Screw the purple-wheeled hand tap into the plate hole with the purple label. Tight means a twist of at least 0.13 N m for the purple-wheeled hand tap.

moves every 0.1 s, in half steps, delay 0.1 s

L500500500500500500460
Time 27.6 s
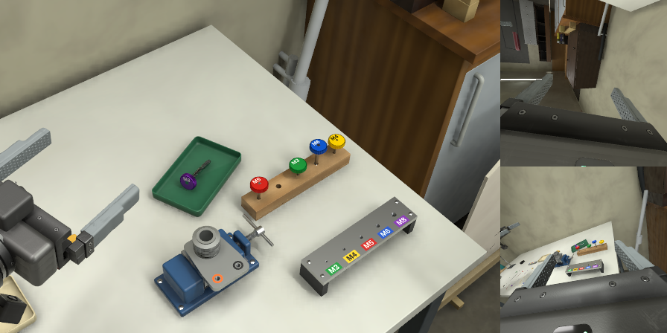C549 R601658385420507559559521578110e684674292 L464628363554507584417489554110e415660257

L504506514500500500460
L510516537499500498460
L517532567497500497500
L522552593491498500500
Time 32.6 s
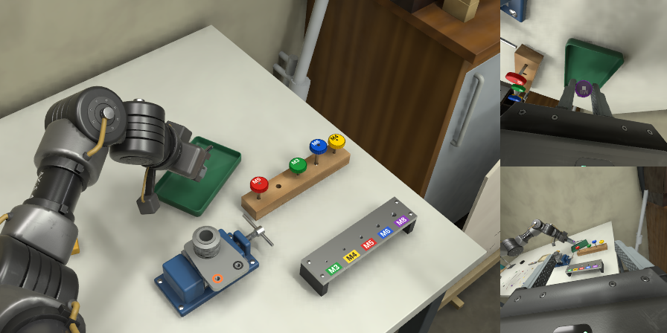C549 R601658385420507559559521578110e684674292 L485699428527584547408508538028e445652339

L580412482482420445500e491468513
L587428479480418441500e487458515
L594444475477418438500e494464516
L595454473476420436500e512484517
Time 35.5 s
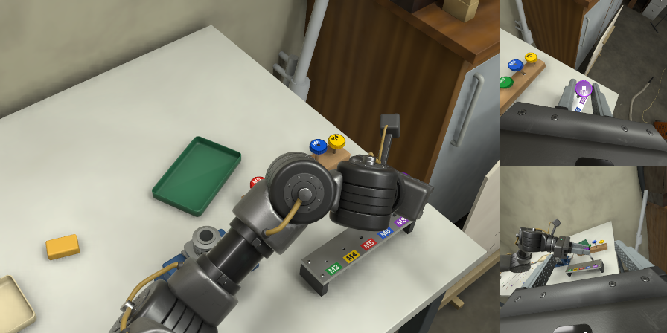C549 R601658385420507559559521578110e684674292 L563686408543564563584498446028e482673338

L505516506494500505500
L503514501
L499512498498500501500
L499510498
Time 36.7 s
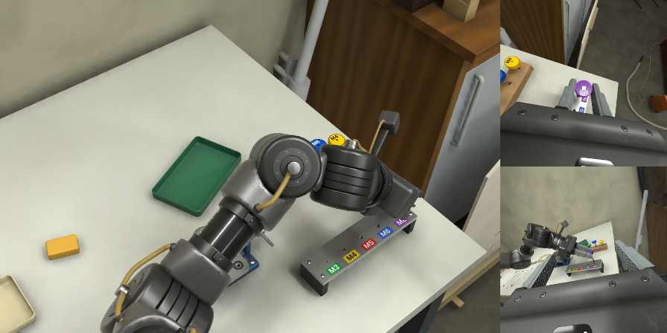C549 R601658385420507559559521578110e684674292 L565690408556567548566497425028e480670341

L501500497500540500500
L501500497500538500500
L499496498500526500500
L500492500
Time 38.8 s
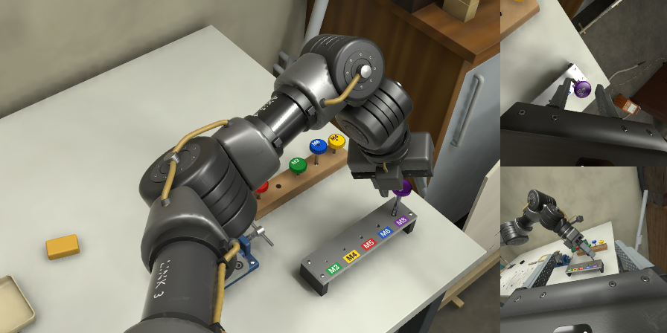C549 R601658385420507559559521578110e684674292 L565691407534593515594468487045e492637360

L497500497473462538493e628392502
L496498500483484532500
L495500498489496525500
L490506493488500523500e630470457
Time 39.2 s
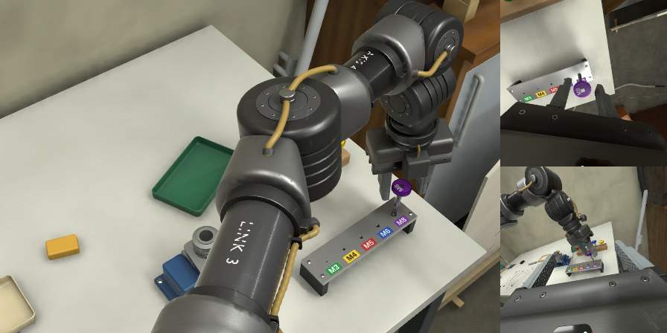C549 R601658385420507559559521578110e684674292 L564692407509600503599491514039e515617362

L496498500494500516486e619482453
L501490506
L501490506
hold
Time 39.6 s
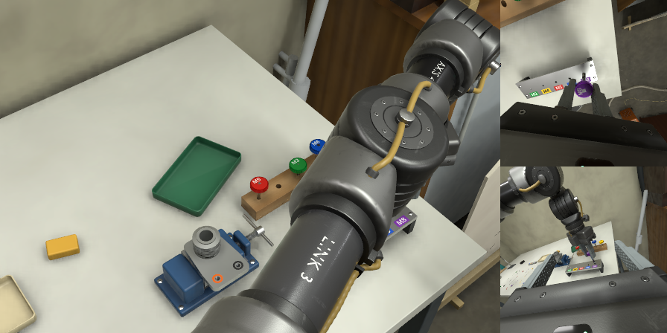C549 R601658385420507559559521578110e684674292 L563692406500600499599500514029e535614355

L498490505503500501495
hold
hold
hold
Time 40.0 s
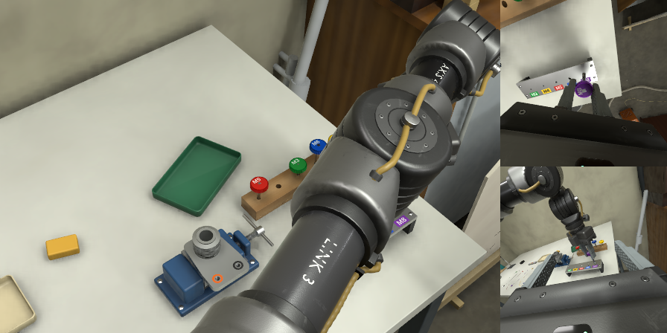C549 R601658385420507559559521578110e684674292 L563692406500600499599500514029e536614354

hold
L501490508504544498500e463480519
L501490508504586498500e442460528
L501490506502616499500e452446526
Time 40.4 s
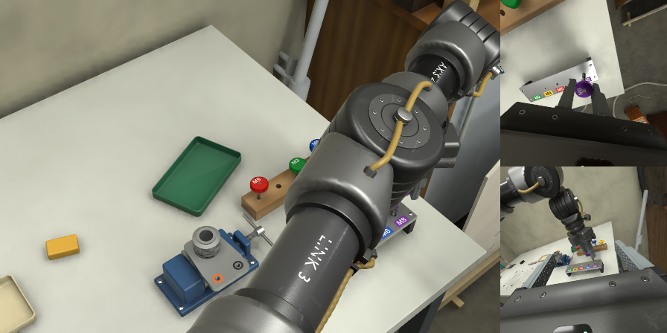C549 R601658385420507559559521578110e684674292 L563692406500600499600500498029e535613355

L500492504500626500500
L502492504500632500500
L502492504501634497500
L502492504501634497500
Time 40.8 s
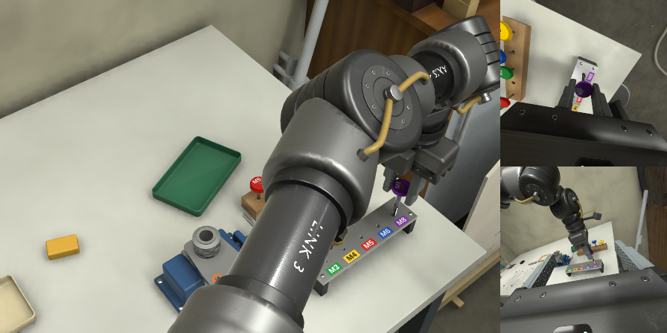C549 R601658385420507559559521578110e684674292 L563692407499600499565500424029e528605358

L503492503501634497500e496484500
L503492503501634497500e497496499
L503492503501634497500e496500502
L503492501501634497500e496496500
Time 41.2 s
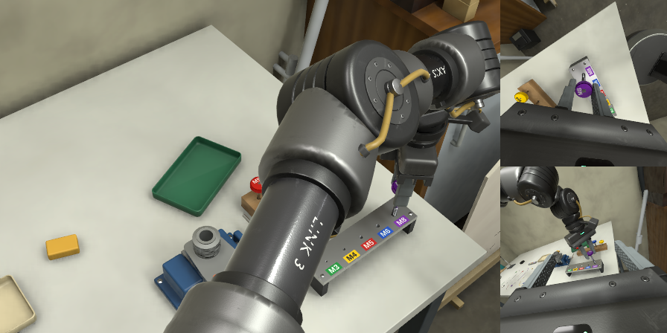C549 R601658385420507559559521578110e684674292 L563692407500600499471499404029e527602358

L503492501501634497500e496496500
L503492501501632497500e496496500
L502492499501632497500e496498500
Re500498500 L502492499501632497500e498494501
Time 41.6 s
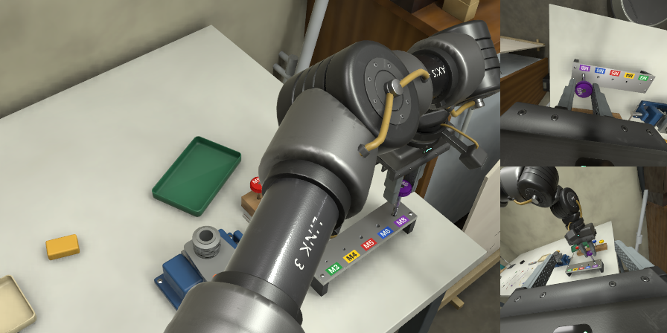C549 R601658385420507559559521578110e684674292 L563692407500600499412499452029e527603358

L502492499499632498500e499492503
L502492499502632499500e496494500
L502492499502632499500e495496502
L500492500499632498500e500494500
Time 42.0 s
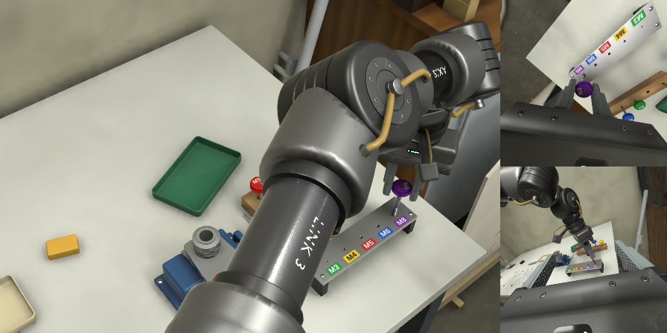C549 R601658385420507559559521578110e684674292 L563692407500600500408500538029e527602358

L500492500499632498500e500494500
L500494500500632500500e501494502
L500494500502632499500e496496500
L498494501502632499500e495498502
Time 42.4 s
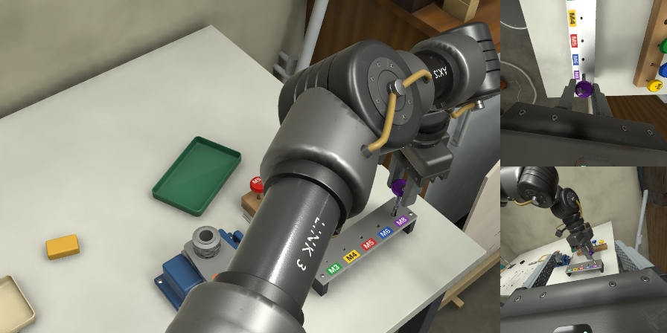C549 R601658385420507559559521578110e684674292 L563692407500600499472500596029e528602358

L498494501500630500500
L498494501500600500500
L498494501500558500510
L499494503500524500500
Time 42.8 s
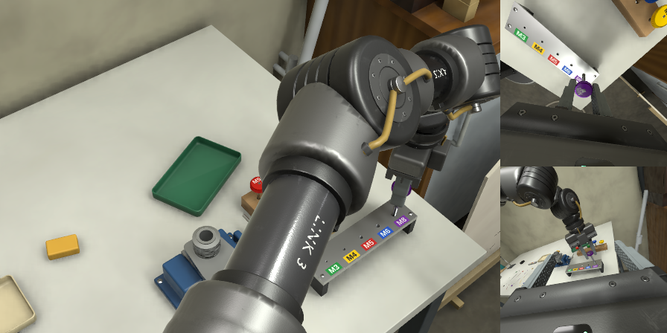C549 R601658385420507559559521578110e684674292 L563692407500600500545500589029e527601358

hold
L499498498
hold
hold
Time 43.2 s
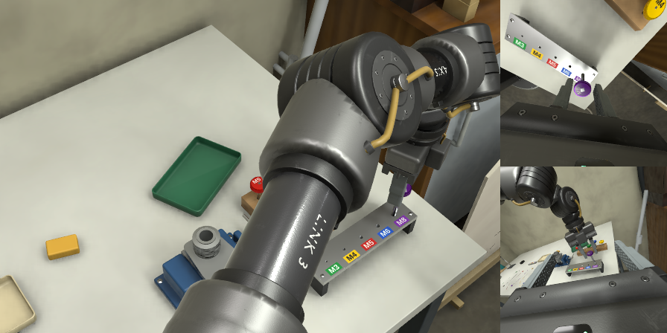C549 R601658385420507559559521578110e684674292 L563691407500600500551500586039e527600358

L499500498500450500500
L498500496500402500500e497528503
L498500496500374500500
L497502499500370500500
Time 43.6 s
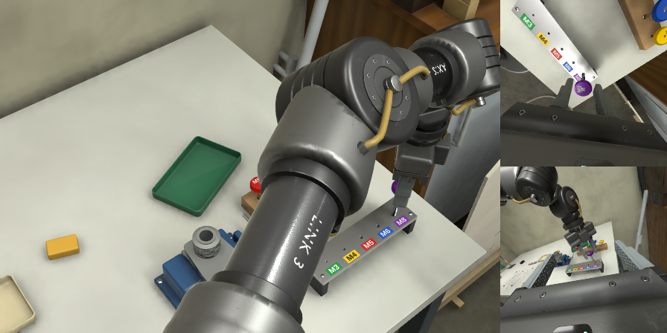C549 R601658385420507559559521578110e684674292 L563691407500600500501500600039e527604359

L498500501500370500500
L499500498500370500500e504514498
L499500498500370500500e499504498
L500500500500370500500e500500500
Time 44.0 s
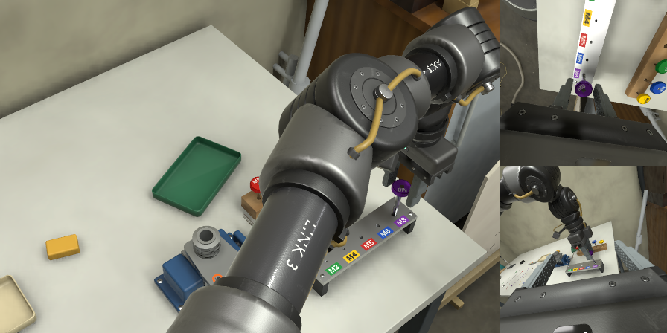C549 R601658385420507559559521578110e684674292 L563691407500600500423500564039e528607358

L500500500500370500500e501502497
L500498500500370500500e500500500
L499500498500370500500e500498500
Re500500500 L499500498500370500500e500496500
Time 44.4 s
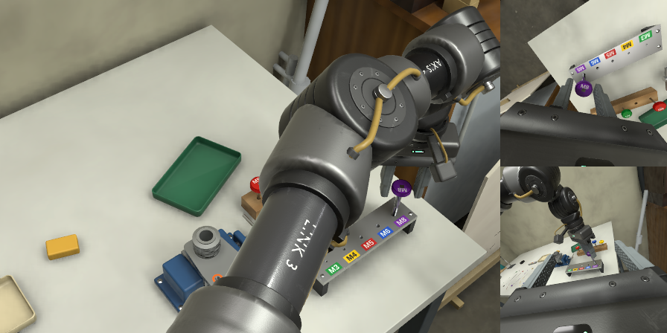C549 R601658385420507559559521578110e684674292 L563692407500600500402500482039e528607358

L500500500500370500500e499498498
L500502500498370501500e504498498
L501496502500370500500
L499498498500370500500e500502500
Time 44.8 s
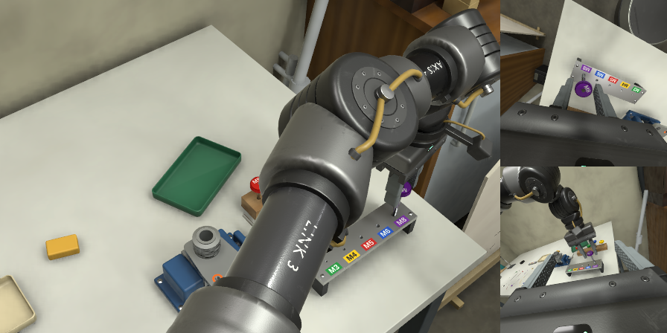C549 R601658385420507559559521578110e684674292 L563692407500600500442500419039e528607358

L499500498500370500500e499500498
L497500499500370500500e498496501
L499502498500372500500e498504501
L501498502500370500500e500498500
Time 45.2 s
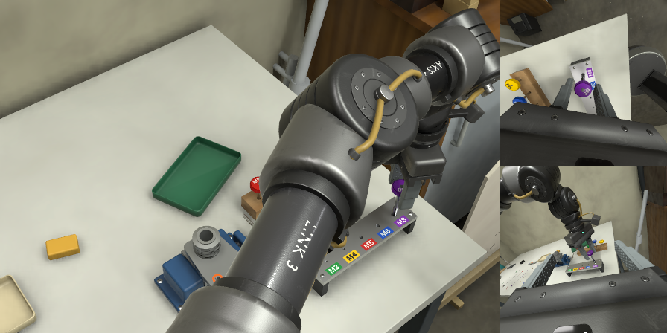C549 R601658385420507559559521578110e684674292 L563691407500600500536500407039e528607358

L500500500498370501500e504496498
Re503500501 L500498500500370500500
L499498498500370500500e499502498
L499500498500378500486
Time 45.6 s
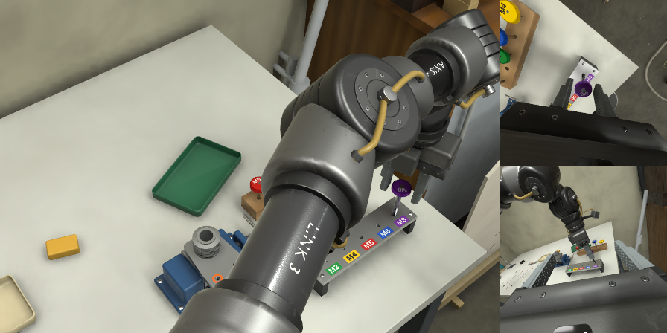C549 R601658385420507559559521578110e685675292 L563691407500600500591500459039e528607358

L497502499500420500500
L500500500500464500500
hold
L500500500500508500500
